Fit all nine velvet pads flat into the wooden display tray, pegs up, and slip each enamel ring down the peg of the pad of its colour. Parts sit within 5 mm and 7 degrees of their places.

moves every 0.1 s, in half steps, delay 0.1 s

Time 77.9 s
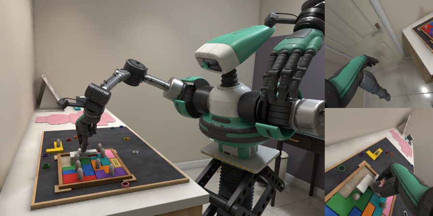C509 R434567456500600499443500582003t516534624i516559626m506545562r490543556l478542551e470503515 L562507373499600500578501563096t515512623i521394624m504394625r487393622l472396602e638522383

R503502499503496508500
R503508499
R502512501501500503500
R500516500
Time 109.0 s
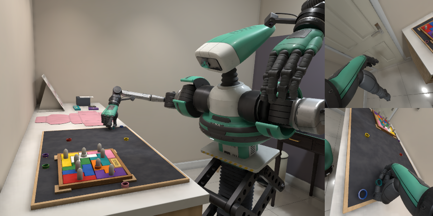C509 R436581572500600499481499402011t518528606i518564608m506544574r490541566l479539559e519543604 L562507373499600500578501563096t515512623i521394624m504394625r487393622l472396602e639521383

Rt500500499i501499499
Rt500502499i501497498m500500498r500500498l500500499
R501498498t500503498m500500497r500500497l501500497
R501484487t500504499i500496498
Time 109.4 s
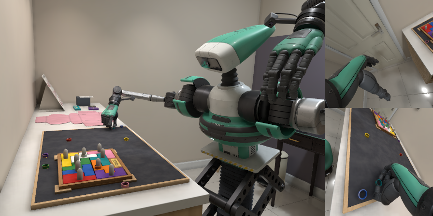C509 R436581572500600499481499402009t517528606i518562608m506544574r490541566l479539559e519543604 L562507373499600500578501563096t515512623i521394624m504394625r487393622l472396602e639521383

R503466473i500495498m500500497r500500497e498502499
R506444448m500500497r500500497l501500498e492498499
R508432427m500500497l500500498e486494498
R511440406500500500500m500500497r500500497l500500498e484492497
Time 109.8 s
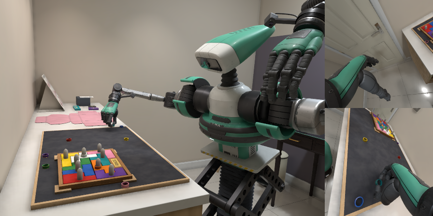C509 R437575566500600499480499402008t517530606i518562608m506544570r490540562l479539556e519543604 L562507373499600500578500563096t515512623i521394624m504394625r487393622l472396602e638521383

R512460394e477490497
R513478388m500500497r500501498l500501498e474486495
R514496386e469492491
R513498383
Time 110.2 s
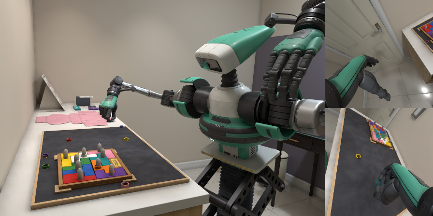C509 R440566546500600500480500402007t517530607i518562608m506544567r490541559l479539554e514540603 L562507373499600500578500563096t515512623i521394624m504394625r487393622l472396602e638522382

R514500386m500501499r499501499l500501499
R516504387
R513500383
R513500383
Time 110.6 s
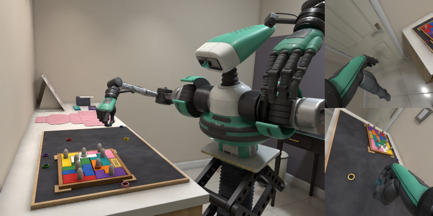C509 R443566522500600500480500402008t517530607i518562608m506544565r490542558l478541552e505536600 L562507373499600500578501563096t515512623i521394624m504394625r487393622l472396602e639521383

R514500386e436478463
R514500386
R512500385
R513498383
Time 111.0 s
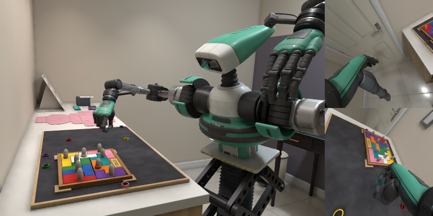C509 R446566498501600500480500402008t517530607i518562608m506545564r490542558l478541552e491531592 L562507373499600500578500563096t515512623i521394624m504394625r487393622l472396602e638522383

R515500384
R514500386
R513500388e442466415
R511502397e453466418
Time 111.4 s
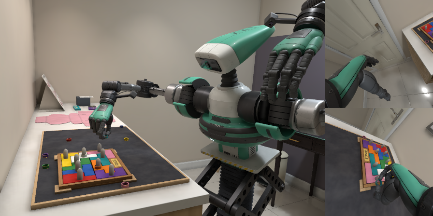C509 R449566473501600500480500402008t517530607i518562608m506545564r490542558l478541552e477524577 L562507373499600500578501563096t515512623i521394624m504394625r487393622l472396602e638522383

R508504414
R506508443
R501510468
R499508488
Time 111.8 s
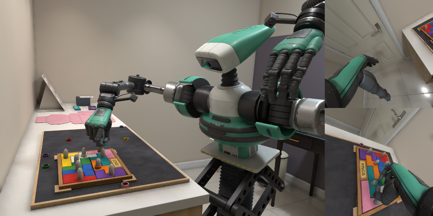C509 R451567455501600500480500402008t517530607i518562608m506545564r490542558l478541552e469519562 L562507372499600500578501563096t515512623i521394624m504394625r487393622l472396602e639521383

hold
hold
hold
R501500503
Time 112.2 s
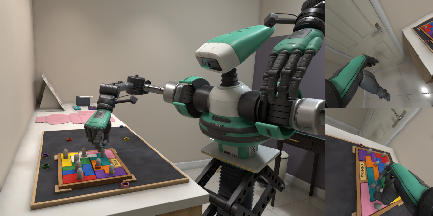C509 R451568454501600500480500402008t517530607i518562608m506545564r490542558l478541552e468519561 L562507373499600500578501563096t515512623i521394624m504394625r487393622l472396602e639521383

R500504504
R500512504
R501520503
R502526501
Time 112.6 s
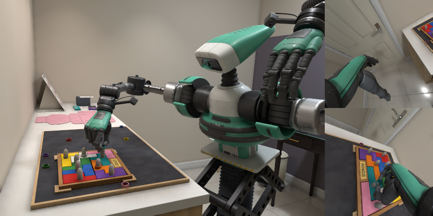C509 R451570454500600500480500402008t517530607i518562608m506545564r490542558l478541552e468520562 L562507373499600500578501563096t515512623i521394624m504394625r487393622l472396602e639521383

R500528500
R500526500
R500522500
R502516501
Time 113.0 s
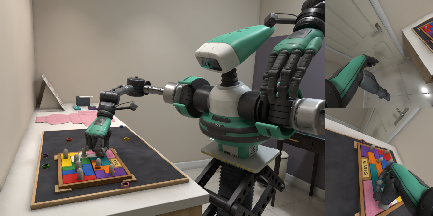C509 R451575454500600500480500402008t517530607i518562608m506545564r490542558l478541552e468522562 L562507373499600500578501563096t515512623i521394624m504394625r487393622l472396602e639521383

R500508500
R500502500
hold
Rt501502498i501496499r500501499
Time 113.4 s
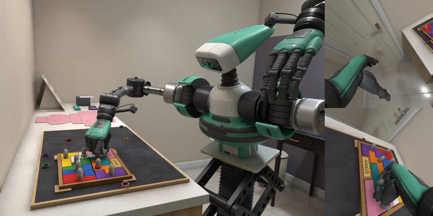C509 R451577454501600500480500402008t517530607i518562608m506545564r490542558l478541552e468522561 L562507373499600500578501563096t515512623i521394624m504394625r487393622l472396602e639521383

hold
Ri501497499
R499500502t500501500i500498499r500499500
R500502500t499499500i500500499
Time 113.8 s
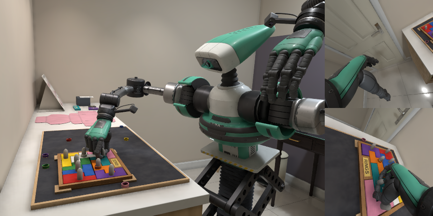C509 R451577454500600500480500402008t518531606i518562609m506545564r490543557l478541552e468522561 L562507373499600500578501563096t515512623i521394624m504394625r487393622l472396602e639521383

R500500500t499498500i500501499
R500496500t499497500i500502499
R500482500t499497500i499502500
R500466500t499494500i499506500m500500502r500500502l500500501
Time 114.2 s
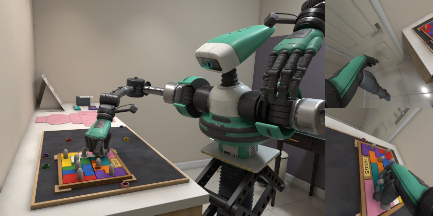C509 R451577454501600500480500402011t518528606i518564608m506545564r490542558l478541552e468522562 L562507373499600500578501563096t515512623i521394624m504394625r487393622l472396602e639521383

R502450505i499506500m500499505r500499504
R502446514t500497500m500499507l500498505
R506460536m500499507
R510482561r500500502l500500503
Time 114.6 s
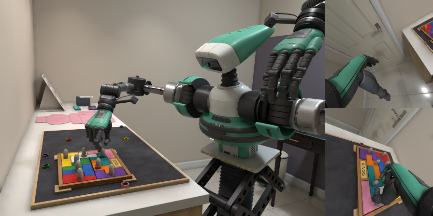C509 R452567456500600499480499402019t517523606i517570608m506544570r490541561l478540555e469521563 L562507372499600500578501563096t515512623i521394624m504394625r487393622l472396602e639521383

R515496588m500500503r500500502l501501503
R518498607r500500502l501500502
R519500616r500500502l501499502
R520500616r500500502
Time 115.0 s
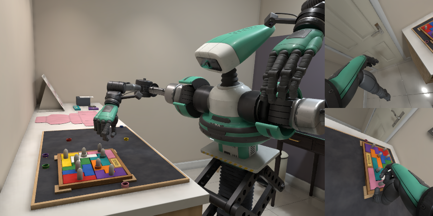C509 R454566475500600499480499402019t517523606i517571608m506543574r490541564l479539559e477524578 L562507373499600500578501563096t515512623i521394624m504394625r487393622l472396602e639521383

R520500616r500500502e591542580
R520500616e598550570
R520504618e603554559
R519506616
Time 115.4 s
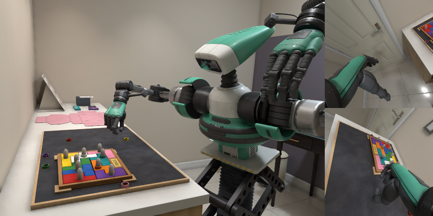C509 R458566499500600499480499402019t517523606i517571608m506543574r490540566l479539559e496533595 L562507372499600500578500563096t515512623i521394624m504394625r487393622l472396602e638522382

R519526605
R517544589
R509544559
R504532535
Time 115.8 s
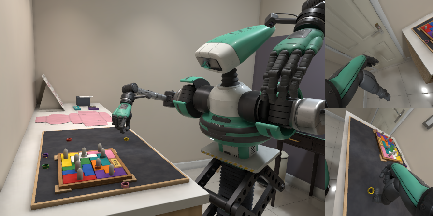C509 R462572519500600499480499402019t517523606i517571608m506543574r490540566l479539559e517541604 L562507373499600500578501563096t515512623i521394624m504394625r487393622l472396602e639521383

R502518516
hold
hold
hold
R498506499e502508501
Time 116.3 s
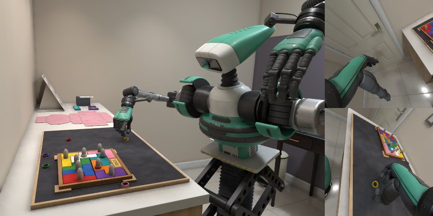C509 R462575522500600499480499402019t517523606i517571608m506543574r490540566l479539559e522542605 L562507373499600500578501563096t515512623i521394624m504394625r487393622l472396602e638521383

R500514500
R500522500
R500524500t500503500i500497500
R502520501t500505500i500495500
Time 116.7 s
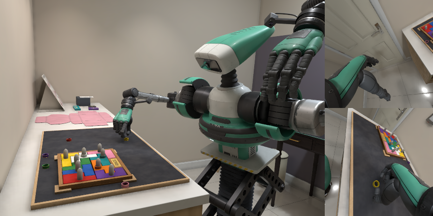C509 R462578522500600500480500402019t517523606i517571608m506543574r490540566l479539559e523543605 L562507373499600500578501563096t515512623i521394624m504394625r487393622l472396602e638522383

R500514500
R500508500i501495500
Ri501495500
Rt501502500i501495500
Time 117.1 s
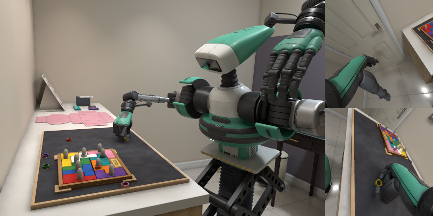C509 R462581522500600499480500402012t517528607i517566608m506543574r490540566l479539559e523543605 L562507373499600500578501563096t515512623i521394624m504394625r487393622l472396602e638522383

Rt500502500i500495500
Rt500501500i500499500
Rt500501499i500498499m500500499r500500499
R499498497t500503498i501497498m500500497r500500497l500500498
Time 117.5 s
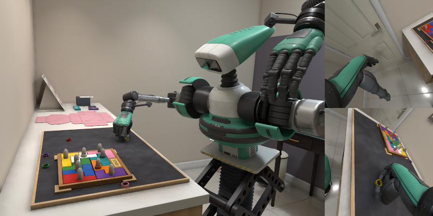C509 R462581522500600499480500402009t517529607i518562608m506543574r490540566l479539559e523543605 L562507373499600500578501563096t515512623i521394624m504394625r487393622l472396602e638522383

R494484489l501500497
R485464474t500504499i501495498m500500497r500500497
R473444453m500500497r500500497l501501497
R461432435m500500497
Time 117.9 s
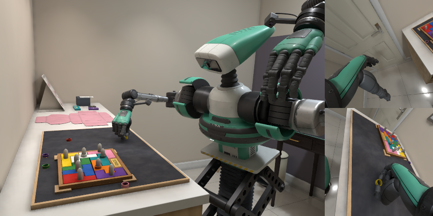C509 R461578520500600500480500402007t517530606i518562608m506544571r490540563l479539557e519542604 L562507373499600500578501563096t515512623i521394624m504394625r487393622l472396602e638522383

R452442417m500500497r500500497l500500498
R448462407m500500497r500501497l500500498
R444482400
R442494400m500500497l500501499
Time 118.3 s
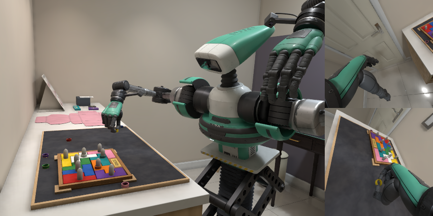C509 R452567504501600500480500402007t517530607i518562608m506544567r490540559l479539554e498534597 L562507373499600500578501563096t515512623i521394624m504394625r487393622l472396602e638522383

R440500399
R441502397m500501498r500501499l500501499e418460418
R441502397e428456411
R440500399
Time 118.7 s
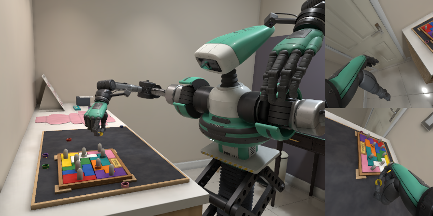C509 R440566482501600500481500402007t517531607i518562608m506544564r490541558l479540553e479526581 L562507373499600500578501563096t515512623i521394624m504394625r487393622l472396602e638522383

R439502401
R441504401
R446504410
R455506425
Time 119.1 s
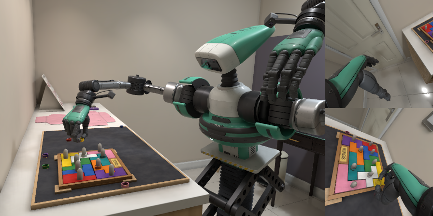C509 R428566461501600500481500402008t517531607i518562608m506545564r490542558l478541552e468519560 L562507373499600500578501563096t515512623i521394624m504394625r487393622l472396602e638521383

R469508451
R481512474
R491508491
hold
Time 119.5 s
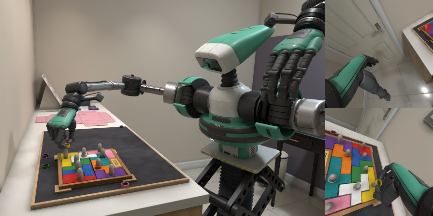C509 R421567449501600500480500402008t517531607i518562608m506545564r490542558l478541552e464519547 L562507372499600500578501563096t515512623i521394624m504394625r487393622l472396602e638521383

hold
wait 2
R499502502
R499506502
R501514503
